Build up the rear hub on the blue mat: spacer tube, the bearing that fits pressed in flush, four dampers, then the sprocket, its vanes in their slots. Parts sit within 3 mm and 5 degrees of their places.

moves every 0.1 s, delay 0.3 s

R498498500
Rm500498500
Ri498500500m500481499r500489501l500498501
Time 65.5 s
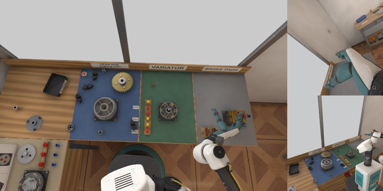C571 R598682292517522596598501482096t515488623i521606624m504606625r487607622l472604602e593667179

Ri496500500m500456485r500458494l502476507
Ri495500500m502446462r502437467l506446496
Rm502461457r503451448l507440468
Ri498500500m502484471l505464455
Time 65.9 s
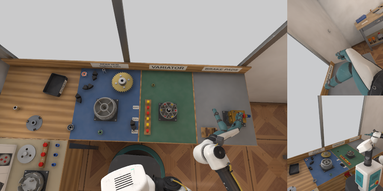C571 R598682291517522596598501482096t515488623i521606624m504600625r487604622l472604603e594668179

Rl501491466
Rm500499494l500501485
Rm500500495r500501495
Rl500500497 B500500502
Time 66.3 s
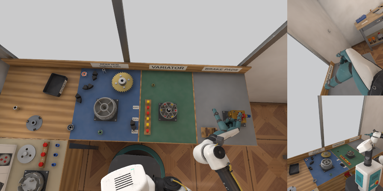C571 R598682291517522596598501482071t515488623i516605624m506544580r490539572l479537569e594668179

B500501508
B501502516
B501503525
B501504534
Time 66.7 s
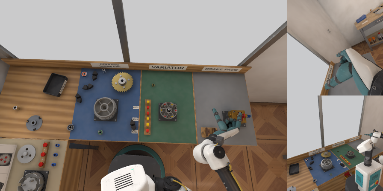C571 R598682292517522596598501483072t515488623i515606624m506544574r490540566l478539560e594668179

R497499502 B501505541
B501505548
B501506555
B502507560
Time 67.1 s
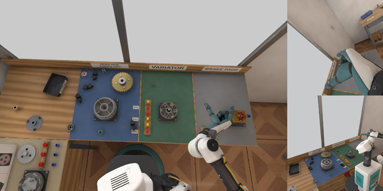C571 R589682301509522597600501491072t515488623i515606624m506544574r490540566l478539559e594667187

B502508567
B502508571
B502509576
B502510580
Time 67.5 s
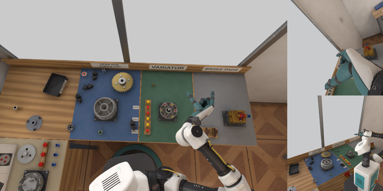C571 R567682317492522597600501508072t515488623i515606624m506544574r490540566l478539559e591667205

B501510582
B501510585
B502510586
B502509584
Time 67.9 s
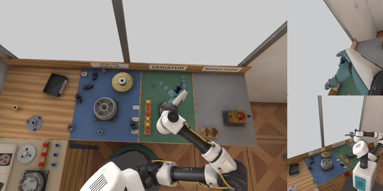C571 R535682333471522593595501530072t515488623i515606624m506544574r490540566l478539559e584667228

B502509584
B502509582
B502510580
B502509576
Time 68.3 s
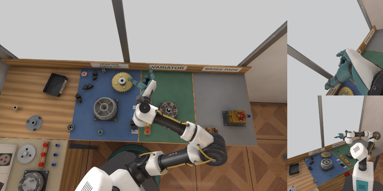C571 R495682341448522583585501553072t515488623i515606624m506544574r490540566l478539559e569667252

B502509572
B502508567
B501507562
B501506556
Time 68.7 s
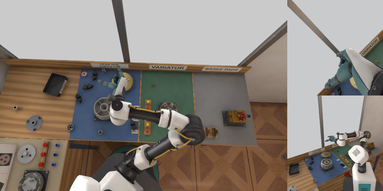C571 R462682341432522570572501569072t515488623i515606624m506544574r490540566l478539559e550667271

B501506549
B501505541
B501504534
B501503527
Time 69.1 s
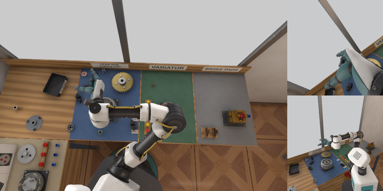C571 R430682333420522555557501582072t515488623i515606624m506544574r490540566l478539559e533667282

B501502518
B500501510
hold
hold
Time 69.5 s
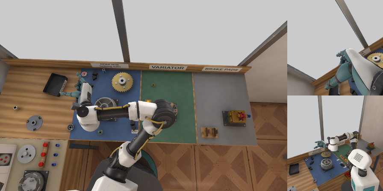C571 R416682328415522547549501587072t515488623i515606624m506544574r490540566l478539559e522667287

hold
hold
hold
R499497498
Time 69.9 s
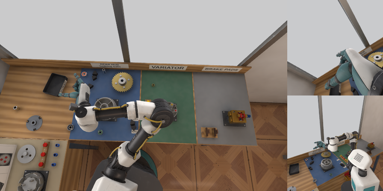C571 R415682327414522546548501588072t515488623i515606624m506544574r490540566l478539559e520667288

R500493498e501499504
R500487498e501490502
R500481497e501481499
R500477497e501475497
R500473497500500501500e501471495
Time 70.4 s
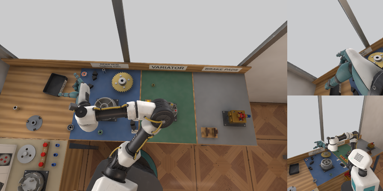C571 R415682327414522546548501588072t515488623i515606624m506544574r490540566l478539559e521667287

R499471498e500469494
R499474498e500471496
R499476498e500473499
R498478499e499474501
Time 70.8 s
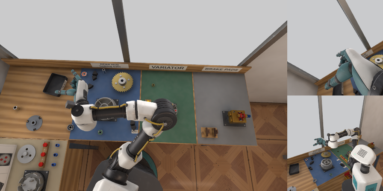C571 R416671327414521546548501588072t515488623i515606624m506544574r490540566l478539559e521655284

R498477499e499474500
R498477498e499474499
R498477498e500475500
R498478498e499476501
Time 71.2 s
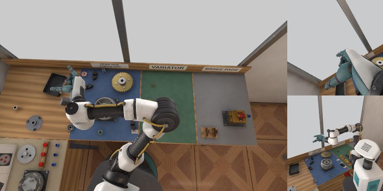C571 R416661327414521546548501588072t515488623i515606624m506544574r490540566l478539559e520641280

R498478499e500477502
R498477499e500477501
R498478499e500478502
R498480498500500499500e500479503
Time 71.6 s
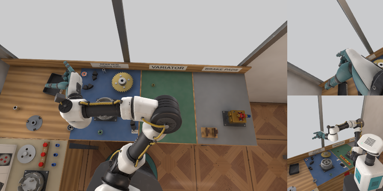C571 R416652327414521546548501588072t515488623i515606624m506544574r490540566l478539559e520629278

R498480499e500479503
R498478499e500479503
R498477499e500478503
R498478498e500478503
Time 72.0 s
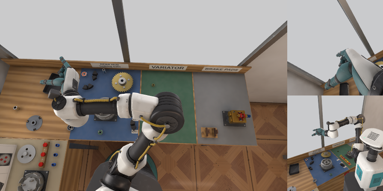C571 R415644327414522546547501588072t515488623i515606624m506544574r490540566l478539559e519618277

R498477499e500478503
R497478499e500480504
R497478499e500481504
R498482498e500483506
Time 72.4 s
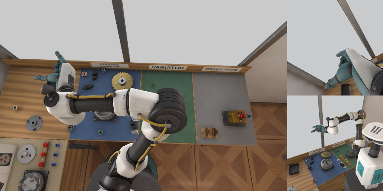C571 R415635327414522546548501588072t515488623i515606624m506544574r490540566l478539559e518607276

R498485498e500484508
R498490499e500490508
hold
hold
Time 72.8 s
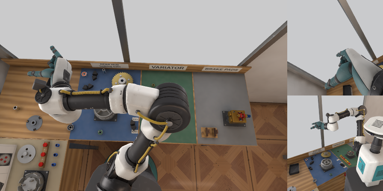C571 R415626327414522546548501588072t515488623i515606624m506544574r490540566l478539559e517597275

hold
hold
hold
hold
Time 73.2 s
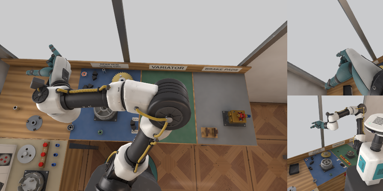C571 R415626327414522546548501588072t515488623i515606624m506544574r490540566l478539559e517594277

R497498498499500500500
R495500498497499502500
R492503497494497505500
R489506496490496509500
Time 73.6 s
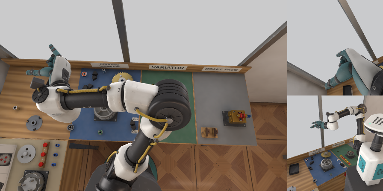C571 R415625327414522546548501588072t515488623i515606624m506544574r490540566l478539559e517594276

R486507495485495512500
R482508493481494515500
R479508491478493517500
R476507489474492520500
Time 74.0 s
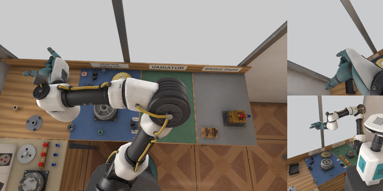C571 R412627326410519540543515589072t515488623i515606624m506544574r490540566l478539559e517595278

R474505488471492523500
R474502487467492526500
R474498486463491528500
R473493487459491531500
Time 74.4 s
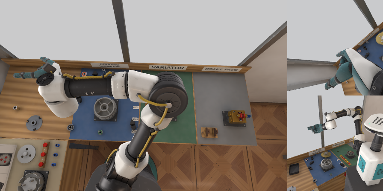C571 R403630322404504527525554580072t515488623i515606624m506544574r490540566l478539559e517601285

R474488489455492533500
R477482492451492534500
R480477497448492535500
R485472505446492536500
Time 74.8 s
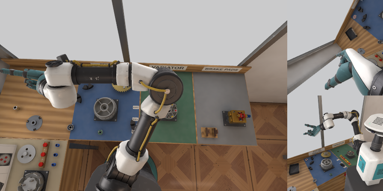C571 R393629317405476521486591540072t515488623i515606624m506544574r490540566l478539559e517611296

R490470513444492537500
R496470524442492539500
R502473534442493540500
R509478545440493541500
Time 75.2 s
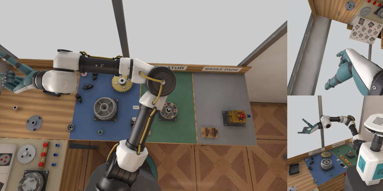C571 R387618319422453540440573468072t515488623i515606624m506544574r490540566l478539559e516627306

R515487555441493542500e486563512
R521498563442494543500e483562508
R525510569444495544500e482558504
R528525573446498545500e483559500
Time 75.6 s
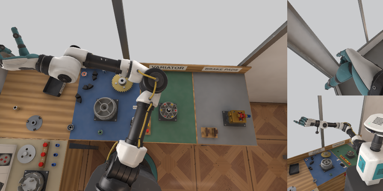C571 R390609337442462572427486433072t515488623i515606624m506544574r490540566l478539559e512647313

R531539572449501545500e482555497
R533555570451503544500
R533569563454506542500
R533579555457510540500
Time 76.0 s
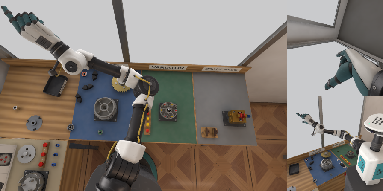C571 R402617367451494587467409475072t515488623i515606624m506544574r490540566l478539559e506670315

R532588544460513538500
R530593533463515535500
R527592522467516531500
R527602521466518528500i495497501
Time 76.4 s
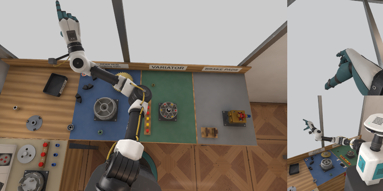C571 R416648392454523586526411537072t515488623i515606624m506544574r490540566l478539559e499689312

R525605523466518524500i491495501
R521603521468517521500i490496501
R518596516470515518500i488500499
R513581508473512515500i491509497
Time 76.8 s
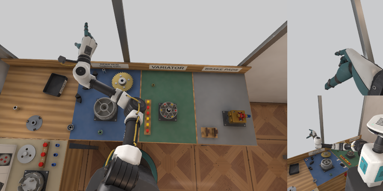C571 R426682394460536584568450554072t515488623i525606624m506544574r490540566l478539559e493704305

R509562499478510512500i493516494
R507547492484509509500i496518494
R505530488489506506500i499513495
R503517486493504503500i503502500
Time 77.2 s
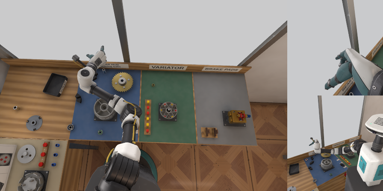C571 R434717395468554578588486546066t515488623i512595626m506544574r490540566l478539559e487714298

R501506490496502502500i505496502
R500501495i504497502
hold
hold
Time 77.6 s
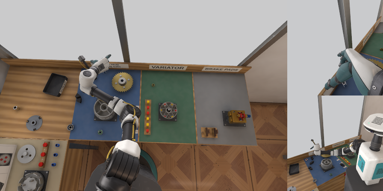C571 R436731392470562572592499538073t515488623i512608622m506544574r490540566l478539559e486717295

hold
hold
hold
R500496498
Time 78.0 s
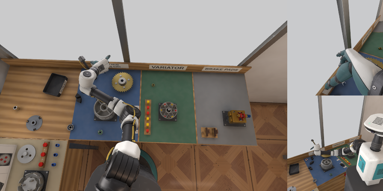C571 R436731392470563572592500538072t515488623i515606623m506544574r490540566l478539559e485717295

R500496497
hold
hold
R500499498500501500500t500501500i500499500
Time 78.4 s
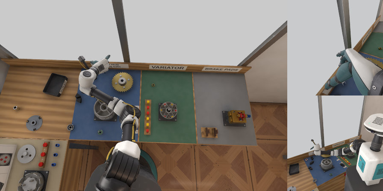C571 R436731391470563572592500539072t515488623i515606624m506544574r490540566l478539559e485717295

R499506492500503500500t500512502i500488502
R498515484500504500500t500512501i500491501
R498525475500506499500t500507501i500492501
R498530471500508499500t500504500i500495500
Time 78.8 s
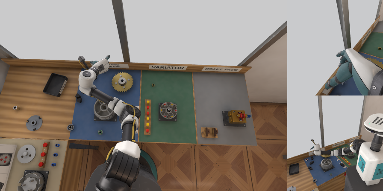C571 R436731391471563572593500538070t515489623i515604624m506544574r490540566l478539559e485717295

R498529472500508500500t500505501i500493501
R498526475500507500500t500523500i501478500m500500498r500501498l501501498
R499520481500506500500t500505500i500493500m500500499r500500499l501500500
R500514486500504500500t501519498i501482498m500500498r500500498l500500499
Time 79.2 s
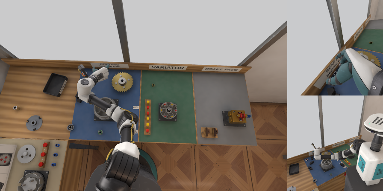C571 R435742381478563574596500529052t515500625i515592625m506544574r490540566l478539559e482723288

R500506492500502500500t500489499i500513500m500500501r500500501l500500501
R500502496
hold
R500498499i500504499m500500501
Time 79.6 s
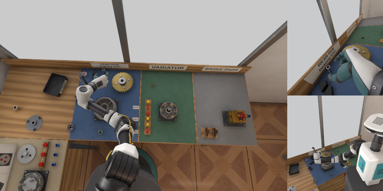C571 R435750374483563576598500522026t515518625i516574625m506544572r490540564l479539558e478728282

hold
hold
hold
R500499500
hold
